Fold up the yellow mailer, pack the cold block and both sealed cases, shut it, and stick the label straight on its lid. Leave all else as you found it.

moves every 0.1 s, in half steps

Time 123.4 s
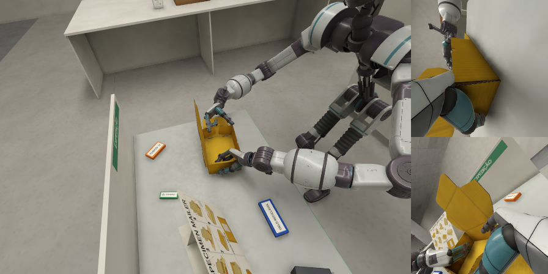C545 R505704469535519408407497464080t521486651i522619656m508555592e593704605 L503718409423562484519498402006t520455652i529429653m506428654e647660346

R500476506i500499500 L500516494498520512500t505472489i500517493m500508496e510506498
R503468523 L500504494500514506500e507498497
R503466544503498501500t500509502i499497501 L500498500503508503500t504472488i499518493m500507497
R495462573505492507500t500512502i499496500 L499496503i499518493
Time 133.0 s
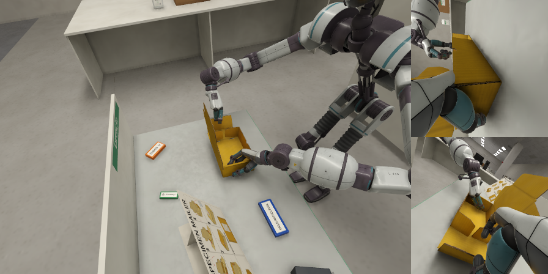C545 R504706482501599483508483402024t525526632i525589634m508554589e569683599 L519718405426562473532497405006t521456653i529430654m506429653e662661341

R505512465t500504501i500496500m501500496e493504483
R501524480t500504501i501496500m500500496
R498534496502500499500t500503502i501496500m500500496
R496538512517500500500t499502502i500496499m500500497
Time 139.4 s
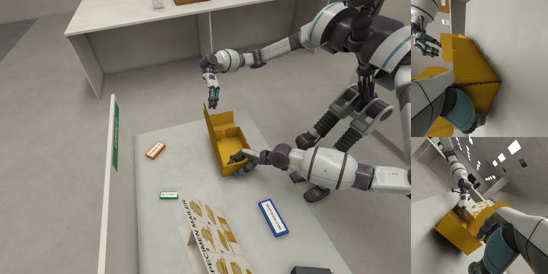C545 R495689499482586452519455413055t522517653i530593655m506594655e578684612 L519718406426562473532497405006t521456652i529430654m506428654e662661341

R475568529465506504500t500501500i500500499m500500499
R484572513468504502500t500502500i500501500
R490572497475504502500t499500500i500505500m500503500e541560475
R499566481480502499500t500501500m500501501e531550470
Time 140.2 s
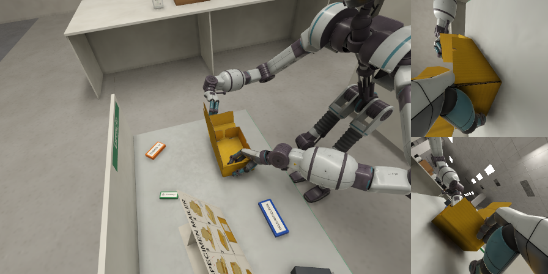C545 R495708489481568429516430430052t521522653i530594654m506594655e592706601 L519718406426562473532497405006t521456652i529430654m506428654e662661341

R518500411488500498500e501526450
R517498415491500499500i500500501e499522455
R514494423493500499500t500498500i500502501m500502500e497516460
R511492442493502499500i500503501m500503500
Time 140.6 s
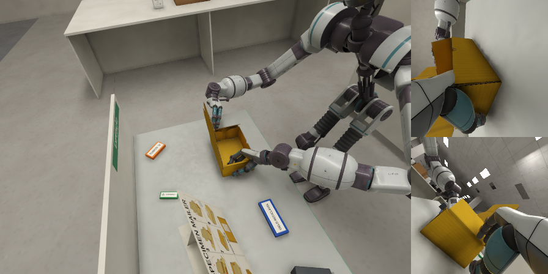C545 R499706473482563425515426434053t521521653i530595655m506595655e592710591 L519718406426562473532497405006t521456652i529430654m506428654e662661341

R508486456493500499500m500502500
R505484465493500499500t500496500i500506500m500504500
R505486465490500497500t500499500i500503500m500501500
R504490468t500496500i500505499m500503500
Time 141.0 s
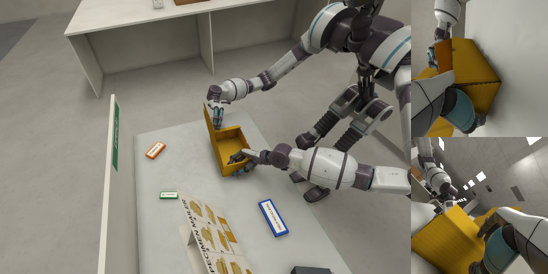C545 R500703465483559421513422439060t521518653i530599655m506598655e592713586 L519718406426562473532497405006t521456652i529430654m506428654e662661341

R506494467493500499500t500498500i501502500m500501500
R504496468t500495500i501506500m500504500
R505502470t500495500i501506500m500505500
R501500482i500506499
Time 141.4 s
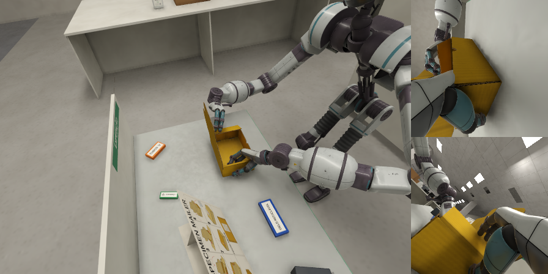C545 R502702459483557420513420441071t521513653i530606655m506603655e592714581 L519718406426562473532497405006t521456652i529430654m506428654e662661341

R501502491i500502500
Rt501499500i499498500
hold
Ri500497500
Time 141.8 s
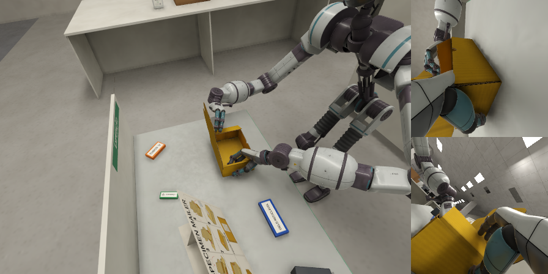C545 R502702459483557420513421441073t520511653i530606654m506604655e592714581 L519718406426562473532497405006t521456652i529430654m506428654e662661341

R500504496505504502500t501501500i500497500m500498500
R504506490515510509500t501505500i500497500
R507508486522514517500t501507500i500496500e492482540
R509508485528516521500t501507500m500498499
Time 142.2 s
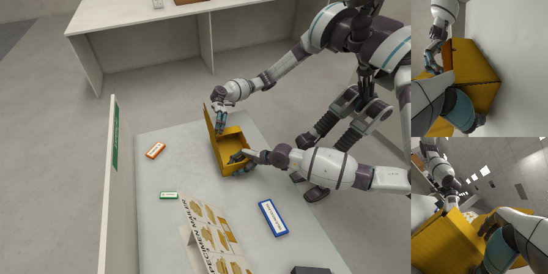C545 R502703458472564428515429431069t520513653i530603654m506602655e591712585 L519718406426562473532497405006t521456652i529430654m506428654e662661341

R507510486529514523500
R506510487529512523500m500499500
R504512488530510520500t502507500i500497500m500498500
R504514488532510520500
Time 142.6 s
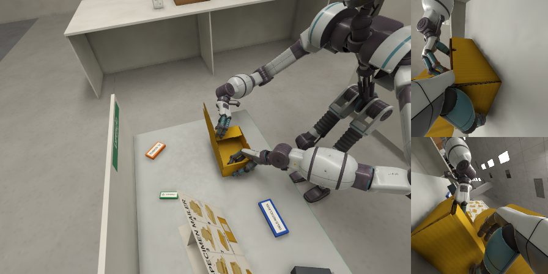C545 R503705457457572446518448417063t520516653i530601654m506600654e587706592 L519718406426562473532497405006t521456652i529430654m506428654e662661341

R504518488532508521500t502506500i500497500m500497500
R504520490533508523500
R505524491534506525500m500499500
R503524492535506527500t502506500i500497500m500498500
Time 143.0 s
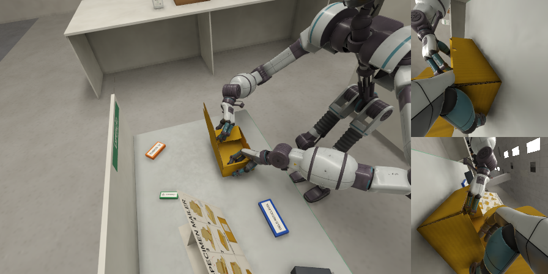C545 R503708456442573465520471406059t520519653i530599654m506598654e584704592 L519718406426562473532497405006t521456652i529430654m506428654e662661341

R502528495534506525500
R501528497531504524500t501506500i500496500m500497500
R502526499527502524500t501507500i500496500m500497500
R500524500522502521500t501507500i500495500m500497500
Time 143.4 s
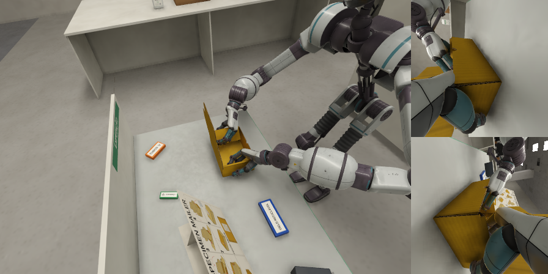C545 R503713456428567481521494402051t520523653i529594654m506594654e583705588 L519718406426562473532497405006t521456652i529430654m506428654e662661341

R499522503515502516500t501508499i500495500m500496500
R498520505t501509499i500494500m500496500
R498516505t501510498i500494499m500495499
R498514505t501511498i501494499m500495499
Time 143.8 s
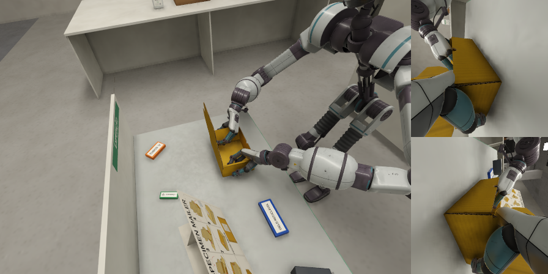C545 R503715457425564484521500402039t520529652i529588654m506589653e584706588 L519718406426562473532497405006t521456652i529430654m506428654e662661341

R497512508t501511499i501494499m500495500
R495510515t502511498i500494499m500496500
R493506516t502511498i500493499m500496500
R496504510t502510498i500490498m500496499
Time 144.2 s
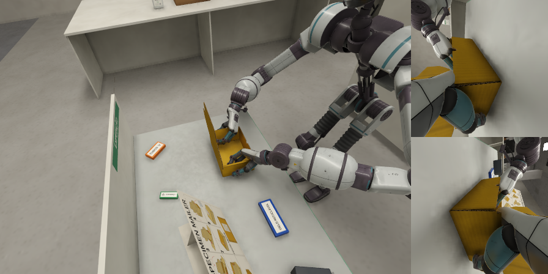C545 R503716460425564484521500402028t520537651i530587654m506584653e585705591 L519718406426562473532497405006t521455652i529429654m506428654e662661341

Rt502508499i500488498m500496500
Rt502508498i499487497m500497499
Rt502510498i499486497m500497500
Rt502511498i500486497m500497500
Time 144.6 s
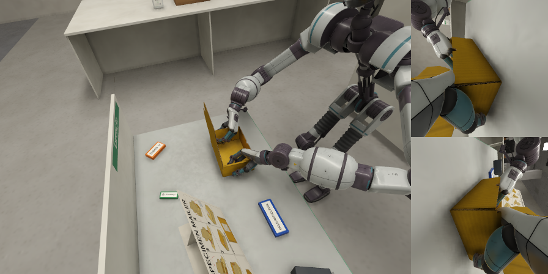C545 R503717460425564484521500402023t520539651i530585654m506580653e585705591 L519718406426562473531497405006t521455652i529429654m506428654e662661341

Rt502512498i500485497m500497500
Rt502514496i500484496m500496499
Rt502515496i499483496m500495499
Rt502516495i499483495m500495498
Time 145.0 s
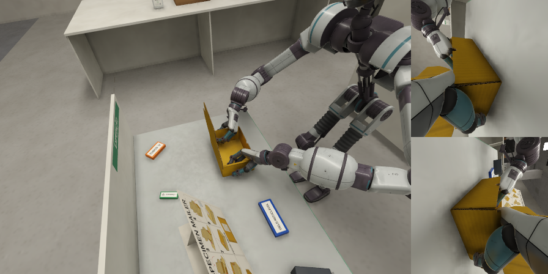C545 R503717460425564484520500402017t520541651i530581654m506577653e585705591 L519718406426562473531497405006t521455652i529429654m506428654e662661341

Rt503517495m500495499
Rt503519494i500484495
Rt503520494i500484495m500495499
R497502499t503518495i500485496
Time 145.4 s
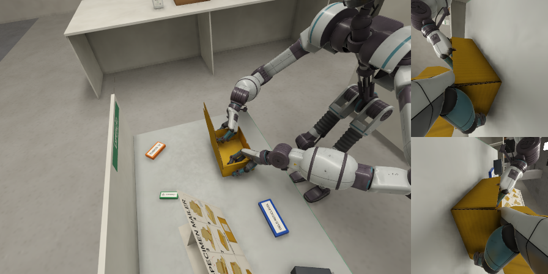C545 R503717461425564484520500402014t520542651i530579654m506575653e585705591 L519718406426562473531497405006t521455652i529430654m506428654e662661341

R497502497t503519494i499484495
Rt503522492i499483494m501494497
Rt503524492i499481494m501493497
Rt504525491i500481493 Lt502491498i501501500
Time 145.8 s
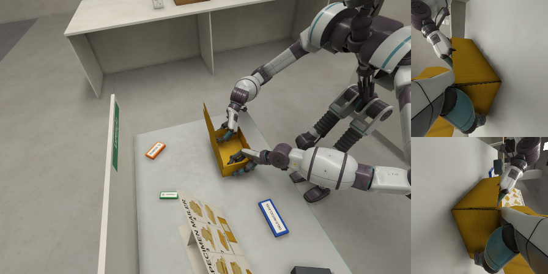C545 R502717460425564484520500402012t519543651i529576654m506574653e585705591 L519718406426562473532496405006t521456652i529430654m506428654e662661341

Rt504525491m500493497
Rt505526490i500482493m500493497
hold
hold
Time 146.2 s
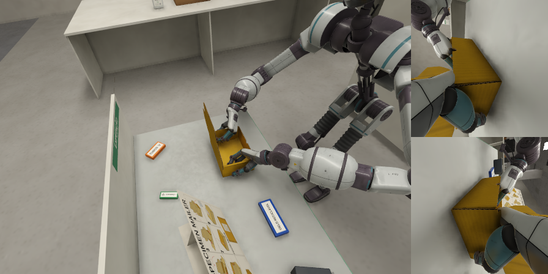C545 R502717461425564484520500402010t519544651i530576654m506574652e585705591 L518718406426562473532497405006t521456653i530430654m506428654e662661341

hold
R497510499500498504500
R498518501499498507500t504519494i499487495m500495498
R498524501497498510500t503514496i499490497m500496499
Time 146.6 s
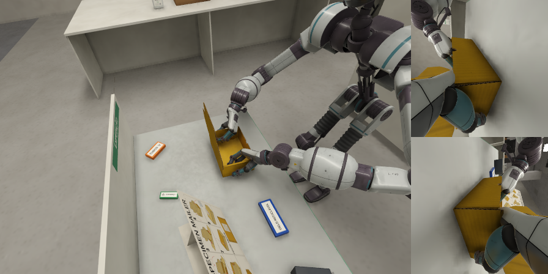C545 R502717461423562484520500402009t519544651i530575653m506574653e586705592 L519718406426562473532497405006t521455653i530430654m506428654e662661341

R497532499498498512500t503510498i499493498m500497499
R500540500497498514500t504510498i500495499m500499500
R500546500498496516500t504508498i500497499m500501500
R498550501496496517500t504507498
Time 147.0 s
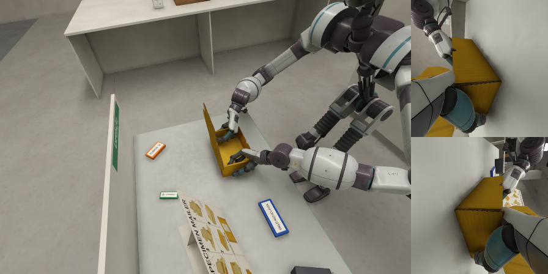C545 R502718461423562485520500402009t519543652i530572653m506573653e586706591 L519718406426562473532497405006t521455653i530429654m506428654e662661341

R498548501495496519500i500501500
Rt504507498
R496546502t503506498
Rt503507498i500499500m500499500
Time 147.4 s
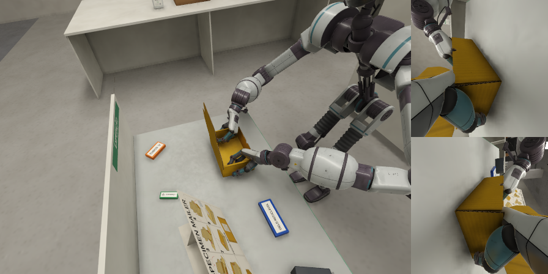C545 R503718461424563485519501402011t519542652i530573653m506574653e586706591 L519718406426562473532497405006t521455653i530429654m506428654e662661341

Rt503507499i500499500
hold
Rm500500501
R494534502493494520500t504515496i500495499m500498500
R494520500496494512500t505525491i500488496m500494498
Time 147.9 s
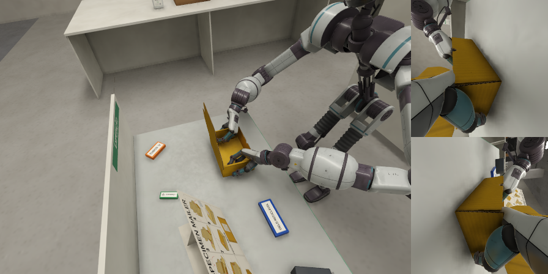C545 R503718461425564486520501402008t519543652i530571653m506572653e586706591 L519718406426562473532497405006t521455653i530430654m506428654e662662341

R491506499504494509500t506529489i499486495m500493497
R491496495518494508500t506530488i499486494m500493497
R493490494521494509500i499487495
R498492494514496507500i500485494m501494498e488494487
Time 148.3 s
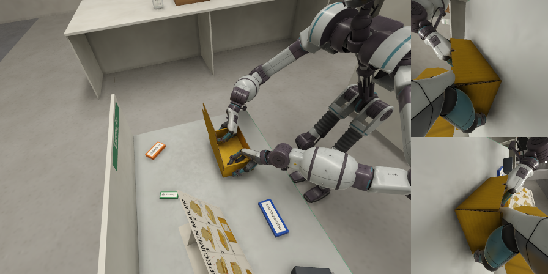C545 R502717461424565492521513403003t520546652i529570653m506569652e580703588 L519718406426561473532497405006t522456653i530430654m506429654e662662341

R499502498492498501500
R499504503465498495500
R498504505449498492500
R499504507447500491500
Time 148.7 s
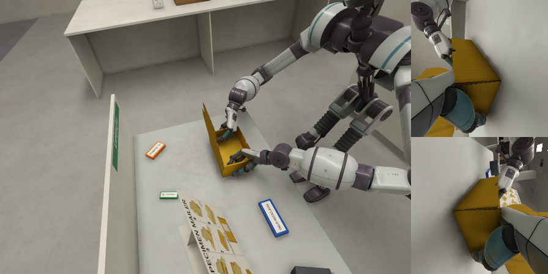C545 R502717461428565478521490403003t520545652i530568652m507570653e586705592 L519718406426561473532497405006t522456653i530430654m506429654e662661341

R498500505457498496500 Lt500491497
Rt504529488i499488495m500492496 L498516501499500503500
R499500498503496507500
R501500491533494512500 L499516498
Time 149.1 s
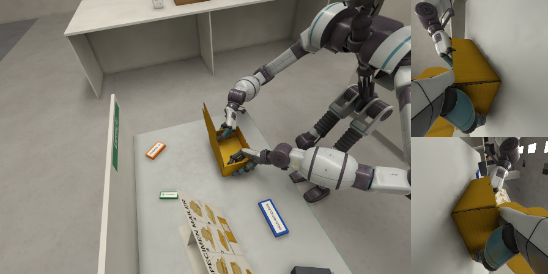C545 R502717461429565474520483403004t520545652i529568652m507571653e590707595 L519717406426561472533497406006t521456653i530430654m506429654e663662342

R501500491540494514500
R500500494526498511500
hold
hold
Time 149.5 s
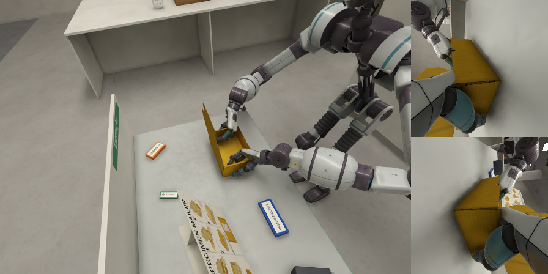C545 R502717461426565483521499402003t521545652i529568652m507570653e584704592 L519718406426562473532497405006t521456653i530430654m506429654e662662341

hold
R499510498499500507500t501526489i500489495m500494497
R499518498498500512500t500520492i501493497m500496498
R502524499497500514500t500517494i501496498m500497498
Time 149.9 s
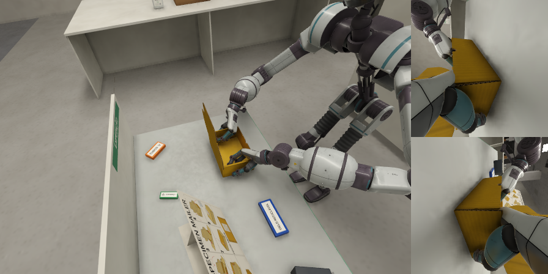C545 R502718461424563483521499402004t521545652i530569652m507570653e585705592 L519718406426561472533496406006t521456653i530430654m506429654e662662342

R502528499498498516500t499514495i500497499m500498499
R502536499499498518500t498512496i500498500m500499499
R502542499498498520500t502511497m499500500
R502544499t502510497i500499500
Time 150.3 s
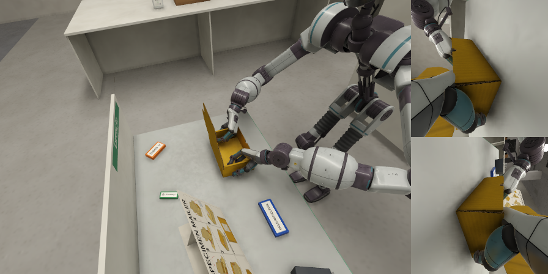C545 R502718461423562484520500402006t519543653i530569653m506570653e586706591 L519718406426562472533496406006t521456653i530430654m506428654e662662342

R500544500496496521500
Rt503510497
Rt503509498
Ri500500499
Rt504509498
hold
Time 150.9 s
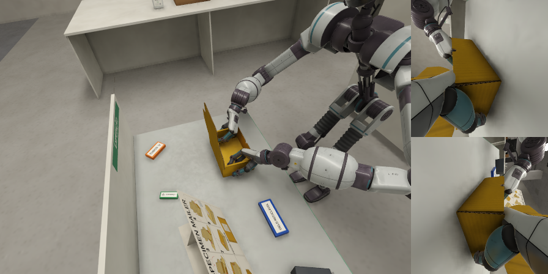C545 R502719461423562485520501402006t518543653i530570652m506570653e586706591 L519718406426562472533496406006t521456653i530430654m506428654e662662342

Rt502505499i500500501 Lt500495499
Rt499500500 Lt500501500i500501500m500501500
Rt500499500m500501500 Li500499500m500499500
R496540502494496522500i500501500
Rt501500499m500502500 Lt500500499i500498500m500498500
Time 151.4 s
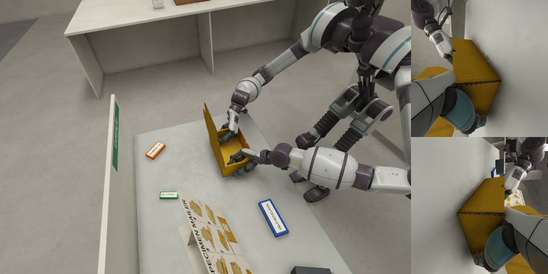C545 R503719460424563484520500402010t517540653i530570653m506571653e586706591 L519718406426562472533496406008t521458653i530430654m506428654e662662342

Ri500502499m500502500 Lt500501500i500497500m500498500
Rt502496499i500506500m500506500 Lt500505500i500492500m500495500
Rt503492500i500511501m500510501 Lt500510500i500486500m500491500
Rt504488500i500514501m500512501 Lt501515500i501481501m500489501
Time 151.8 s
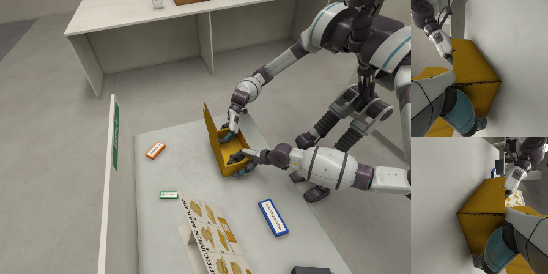C545 R503719460424563484521500402024t520534652i530579653m505579653e586706591 L519718406427562472533496406023t521464653i529421653m506421654e662662342

Rt502493501i500510501m500509501 Lt501513500i501483501
Ri500505501 Lt500505500i501486501m500495500
Lt500499500i501490501m500498500
Rt500501500
Li501495501
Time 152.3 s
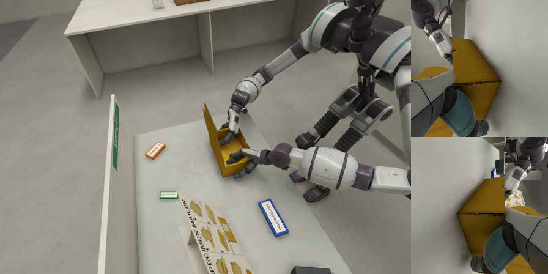C545 R503719460423562484521500402036t521530653i530586655m505586654e586706591 L519718406426562472533496406038t522471653i530410654m506414654e662662342

Li501496501
Li501497502
hold
R493532505495496519500 L497508499499504503500i501498502
R493498505496496512500 L497474497503506497500
R493456505499496503500e489484509 L497434497506510489500i501499500
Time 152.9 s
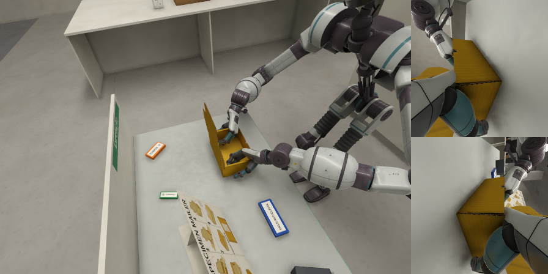C545 R503719460424564485521501402036t521530653i530586655m505586654e585706591 L519717406427563474531497405039t522471653i530409656m506414654e662660341

R496414506499496492500e464466502 L500396496510512481500i500503499
R507390506502496480500t500498500i500502500m500502500 L514386497514512471500t500502500i500502499m500498500
R526398511508498460500 L530396494518506454500m500497500
R541406520511502442500 L542412487523496439500
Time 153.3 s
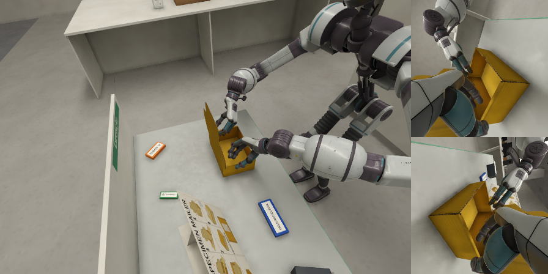C545 R504700462435574485523500403038t521528653i530587655m505587654e575697590 L522696406439578484525500403040t522472653i530411655m506412654e658642337

R548430532508516434500t500498500i500502500m500502500 L548442465526474442500t500505500i500496500m500495500e498446490
R546452544504534436500 L546466438525452455500t500502500i499498500m500498500
R540476551500554446500 L544488417523434471500t500505500i499496500m500496500
R533488554495566457500 L541496410519428484500t500501500i500499500m500499500
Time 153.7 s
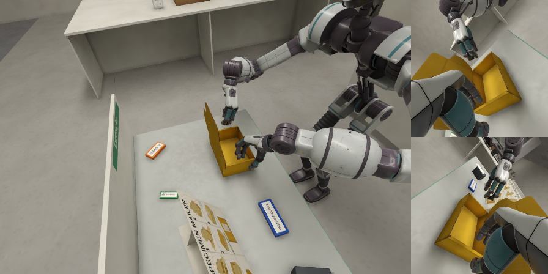C545 R514690470469595496501496400042t521527653i530589655m505589654e569691588 L533689395470595488552505415046t522475653i530408655m506408654e663634334

R527502556494570464500 L538506407517426489500t500505500i500496500m500496500
R523504556494572468500 L533506407518426491500t500501500i500499500m500499500
R520506554494572470500 L531506407518426491500t500504501i500496500m500496500e565484489
R519506553495568472500 L534506408516426491500t500501501i500499500m500499500e557484492
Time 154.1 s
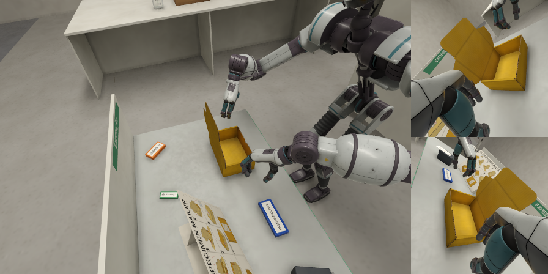C545 R520690481491600500452496412042t521527653i530589655m505589654e575695593 L541690376485598489588508453053t521479653i530405655m506405655e678631331

R513504538496546480500 L535506406515426490500t500504500i500496500m500496500e553488493
L535510406515424490500t500501500i500499500m500499500e543492495
L533518407515426490500t500504500i500496500m500496500
L533534411513430490500t500501500i500499500m500499500
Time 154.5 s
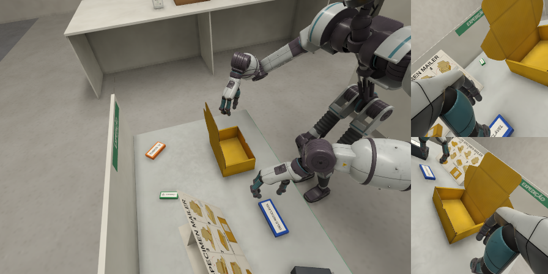C545 R522690486500600499435499424042t521527653i530589655m505589654e578697594 L548692358496600496600504504059t521482653i530402655m506402655e687629330

R500502500502500499500 L523562435510450494500t500504500i500496500m500496500
L512584467503474497500t500506500i500494500m500494500
L505568491499492498500t500510500i500491500m500491500
L500532500t500509500i500492500m500492500
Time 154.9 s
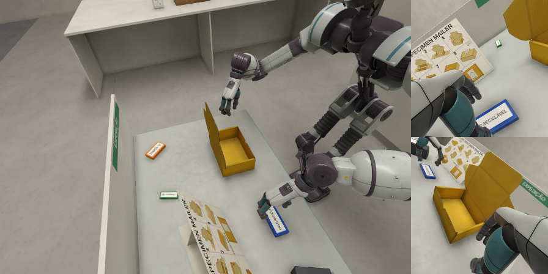C545 R522690486500600500435500424042t521527653i530589655m505589654e577697594 L552705349500600501596500527072t521488653i530396655m506395655e688633330

hold
hold
Li500499500
hold
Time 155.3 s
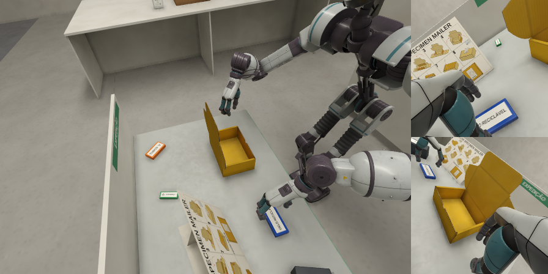C545 R522690486500600500435500424042t521527653i530589655m505589654e577697594 L552706349500600500596500527083t521494653i530391655m506391655e688633330

hold
hold
R503500501
hold
L500500500
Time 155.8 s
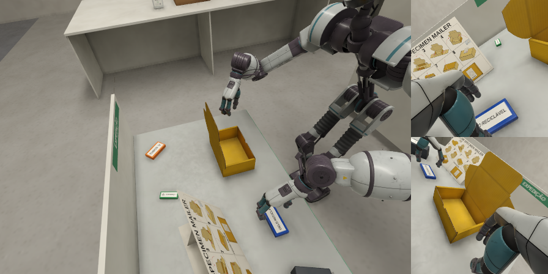C545 R523690486500600500435500424042t521527653i530589655m505589654e577697594 L552706349500600500596500527083t521494653i530391655m506391655e688633330

hold
hold
L501532502
L501560502e488512503
L501574502
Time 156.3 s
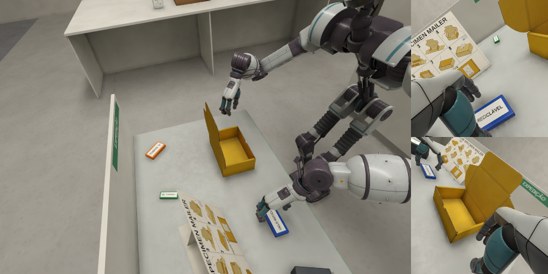C545 R523690486500600500435500424042t521527653i530589655m505589654e578697594 L552713350500600500596500527083t521494653i530391655m506391655e687635331

L500558500
L503538501
R500500500
hold
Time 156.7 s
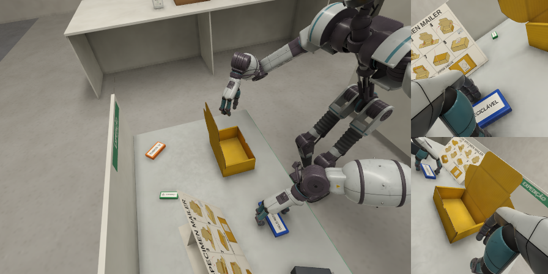C545 R522690486500600500435500424042t521527653i530589655m505589654e578697594 L552719350500600500596500527083t521494653i530391655m506391655e686637331

Lt500499500i500501500m500502500
Lt500496500i500504500m500505500
hold
Lt500496500i500504500m500505500
Lt500496500i500504500m500505500
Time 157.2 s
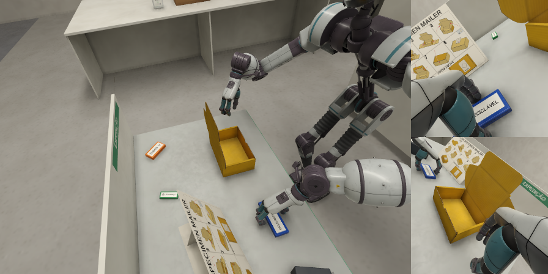C545 R522690486500600500435500424042t521527653i530589655m505589654e577697594 L552719350500600500596500527075t521491653i530394655m506396655e686637331

Lt500496500i500505500m500505500
Lt500496500i500505500m500505500
Lt500496500i500505500m500505500
Lt500496500i500505500m500505500
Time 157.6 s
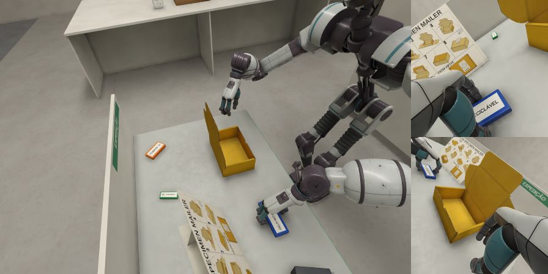C545 R522690486500600500435500424042t521527653i530589655m505589654e578697594 L552719350500600500596500527064t521486653i530400655m506402655e686637331

Lt500496500i500505500m500505500
Lt500496500i500505500m500505500
Lt500496500i500505500m500500499
Lt500501500i500505500m500499500
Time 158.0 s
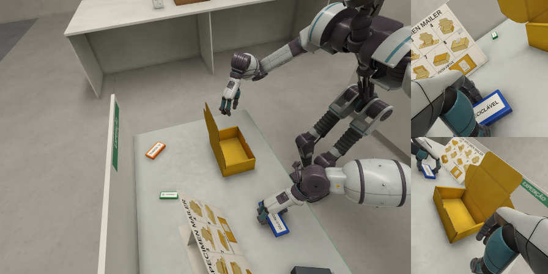C545 R522690486500600500435500424042t521527653i530589655m505589654e578697594 L552719350500600500596500527056t521482653i530406655m506406654e686637331

Lt500498500i500502500m500502500
Lt501490499i500506499m500505500
Lt501482498i500509498m500507499
Lt501481497i500511498
Lt501480497i500512498m500507498
Lm500508498
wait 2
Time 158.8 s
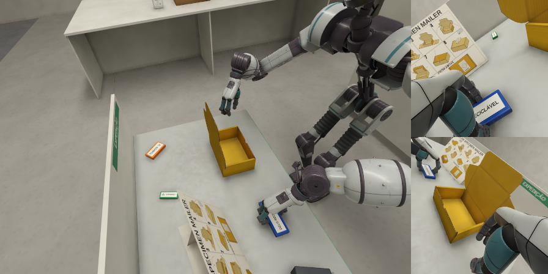C545 R522690486500600500435500424042t521527653i530589655m505589654e578697594 L552719350500600500596500527053t521481653i530408655m506408655e686637331

L499450498
L498400501
L494366511
L491378532e494466496
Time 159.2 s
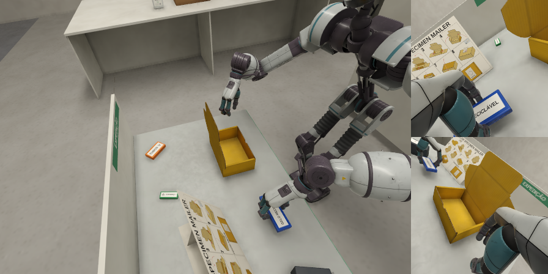C545 R522690486500600500435500424042t521527653i530589655m505589654e577697594 L552704350500600500596500527052t521481653i530408655m506408655e688633330

L479408565
L466442596
L459474618502502499500
L457490623e417514512
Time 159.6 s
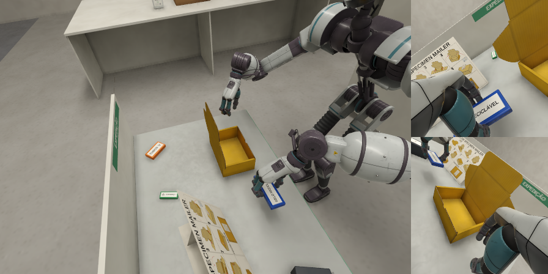C545 R522690486500600500435500424042t521527653i530589655m505589654e577697594 L546690367500600500596500527052t521481653i530408655m506408655e679631331

L460498624500502500500e412514516
L460496624500502500500e405516521
L462498624499504498500e403518527
L460496624e399520532
